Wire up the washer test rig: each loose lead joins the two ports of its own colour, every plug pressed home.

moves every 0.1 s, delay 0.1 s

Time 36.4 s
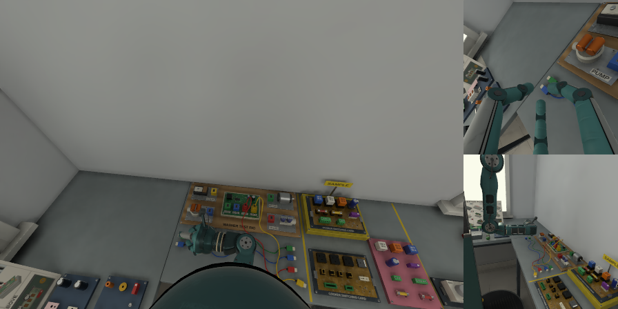C548 R460688318429563531567574503028t500477653i519511653m481511652e499651238

R497533495486507514500
R498527497491504508500
R499516498495502503500
hold
hold
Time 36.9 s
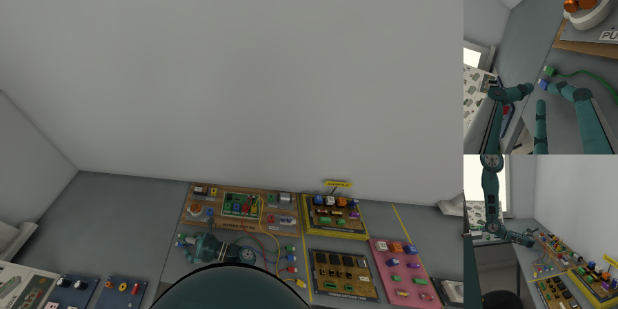C548 R458701315420554527551584482028t500477653i519511653m481511652e500651241

hold
R491508503
R482514506500499500500
R481511506
R485506504
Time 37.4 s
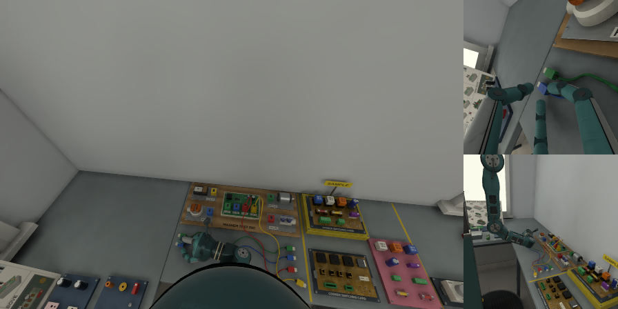C548 R453705317420554526552584483028t500477653i519511653m481511652e501652244

R491505502
R496505500
R499503500
hold
hold
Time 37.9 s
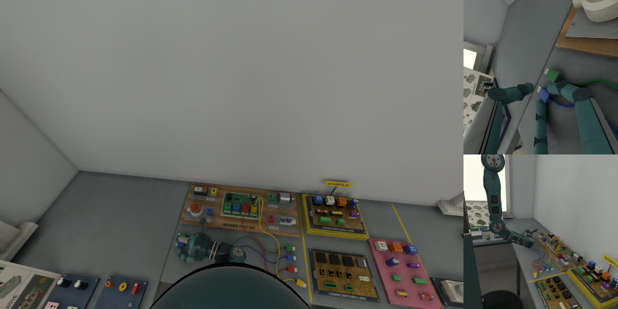C548 R450707318420554526552584483028t500477653i519511652m481511652e501652247

R500501500t500506500i496498500m504498500
R500502500
Rt500506500i496498500m504498500
R500502500t500506500i501500500m499500500
Rt500506500
Rt500503500i499499500m501499500
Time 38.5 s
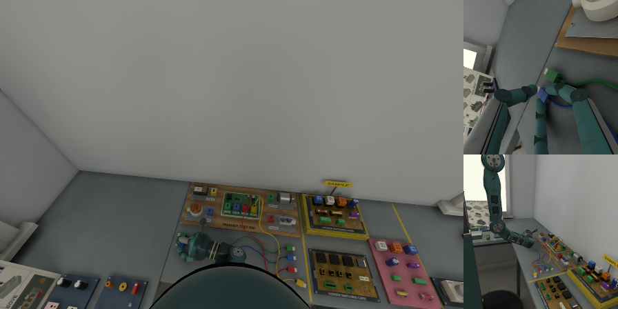C548 R450707318420554526551584483018t500486653i516509653m484509652e501652247

Rt500504497i492495497m508495497
Rt500510493i483490491m517490491
Rt500516489i475485483m525486483
Rt500514491i474485482m526485482
Rt500508495
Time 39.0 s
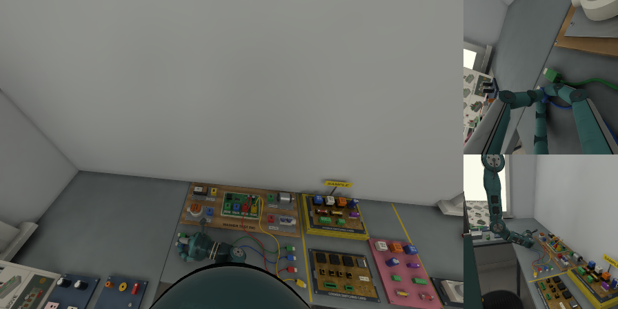C548 R450708318420554526552584483006t500499645i514508652m486508652e501652247

Rt500504498
R500499500i474485482
R500490501
R500480502502499499500m526486482
R501470503508496495500i474486482m526486482
R503464504514493490500i474486482m526486482
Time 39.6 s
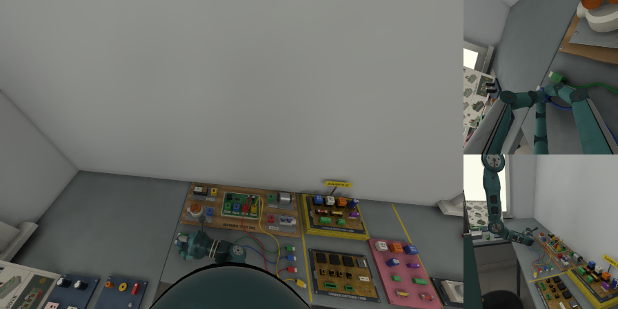C548 R450702318421555526553583486006t500499645i514508652m486508652e501652244

R506461506517492485500i474486482m526486482
R509461508518491481500i474486482m526486482
R514465512517489478500i474486482m526486482
R518471515515489477500i473486482m526486482
R523481518510490475500i473486482m526486482
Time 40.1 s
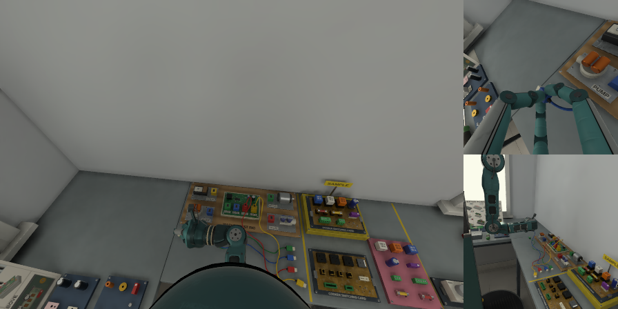C548 R456683323437570533578560520006t500499645i514508652m486508652e501651241

R526489519505490473500i473486482m527486482
R528495521500491472500i473486482m527486482
R528498521497494472500i473487482m527487482
R528499521494497471500i473487482m526487482
R527499521493501472500t500503498i473487482m527487482
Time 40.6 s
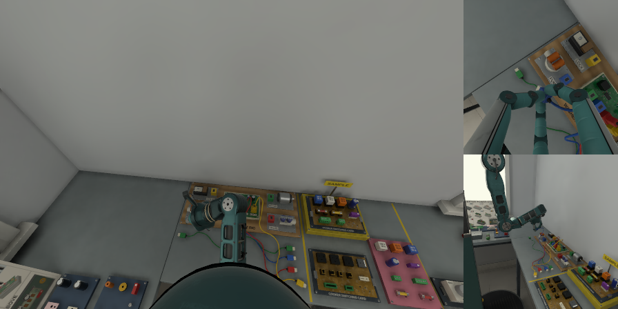C548 R471679333474592528592516535006t500499645i514508652m486508652e501651258

R528499523493508474500i473487482m527487482
R530500524494514475500i473487482m527487482
R531500524495518476500i473487482m527487482
R531500525495519478500i473487482m527487482
R532501526495520479500i473487482m527487482
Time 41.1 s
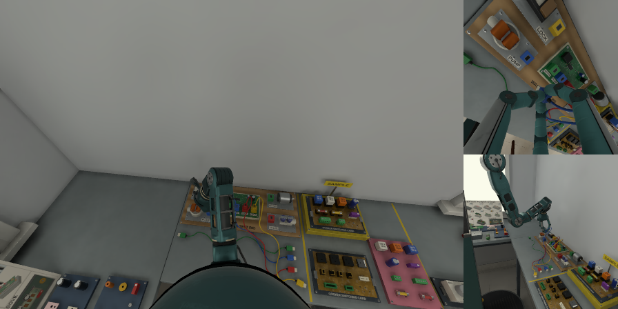C548 R489679345524596515595474515006t500499645i514508652m486508652e499646277

R532503525497521481500i473487482m527487482
R527514521501519483500t500503499i472487482m527488482
R521525516503515485500i472488482m527488482
R512529509503509490500i472488482m528488482
R505526504i472488482m528488481
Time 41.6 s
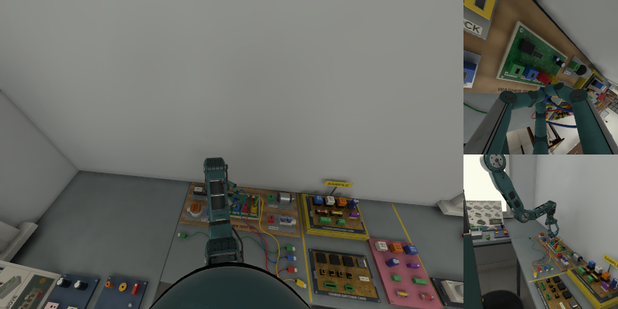C548 R504686356555584499583446485006t500499646i514508652m486508652e496640289

R501516500502500499500i472488482m528488481
R500506499501500500500i472488482m528488482
Ri472488482m528488482
R500500500i472488482m528488482
Rt500505496i469486478m531486478
R500502500501500499500t500507495i467485476m533485476
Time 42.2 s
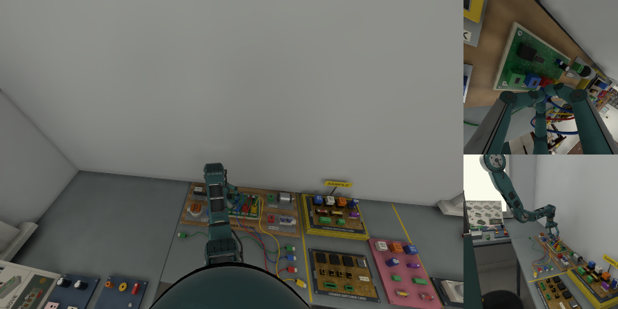C548 R505691357556583499581445483006t500499646i514508652m486508652e496641289

R500505500501500498500i467485475m533485475
R500506499i467485475m533485475
R499506500i467485475m533485475
R499506500t500506496i467485475m533485475
R500505500i467485475m533485475
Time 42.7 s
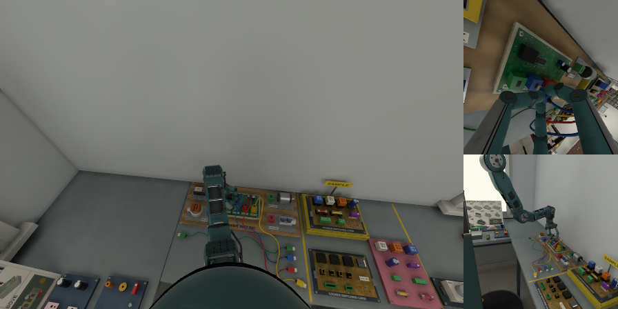C548 R505694356558582500580443483005t500500645i514508651m486508651e495641288

R500505500i467485475m533485475
R501505500i466485475m534485475
R501505499t500506497i466485475m534485475
R501505499i466485475m534485475
R501507498t500505497i466485475m534485475
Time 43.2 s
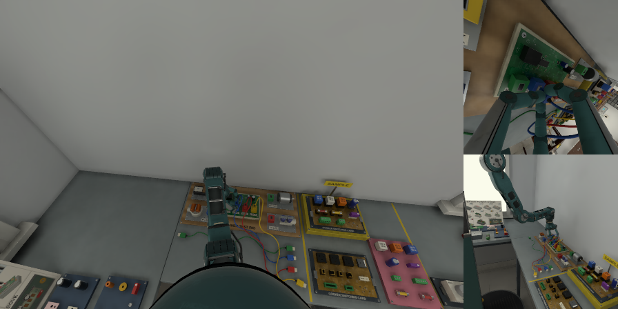C548 R505696357558582500580443482005t500500645i514508651m486508651e495641288

R502507498i466486475m534485474
R502508498i466486475m534485474
R503510498i466486475m534486475
R503511497499500500500i467486476m533486476
R503511497t500504498i467486476m533486475
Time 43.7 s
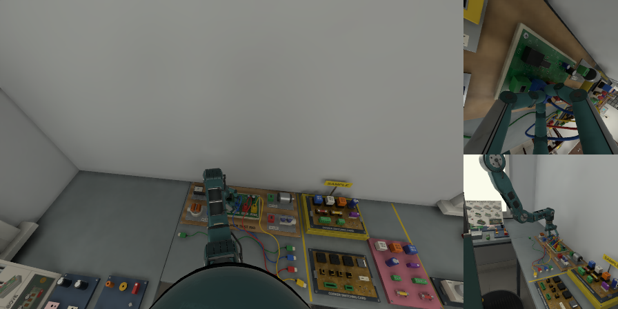C548 R505698357558582501580443482005t500500645i514508651m486508651e495641288

R503510496i466486476m534486474
Rt500509494i470483477m530483477
hold
hold
R503505498t500505497i482489490m518490490
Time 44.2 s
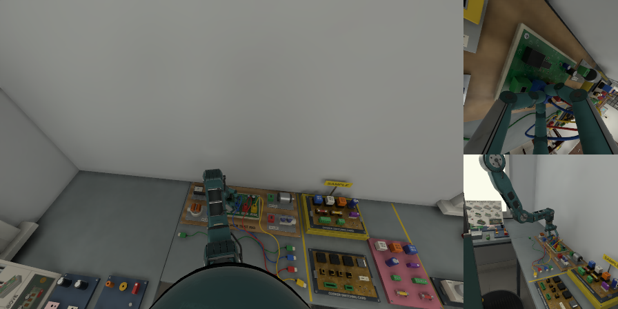C548 R505698357558581502580443482005t500500644i514508651m486508651e495641288

R502500499t500501500i498499500m502499500
R502499499t500499500i501500500m499500500
R503498499t500498500m499501500
R503493499t500498500i501501499m499501499
R503488499t500497500i502501500
